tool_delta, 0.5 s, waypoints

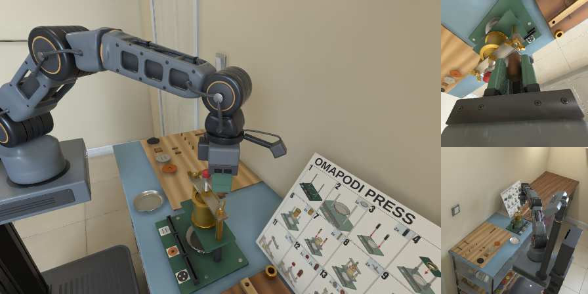R 16 294 377, 0 100 0, -2 0 -100, 23. Base. Camera 557, 2 49 87, 100 -5 0

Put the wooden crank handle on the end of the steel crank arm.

R500500505500500501511 B500500500
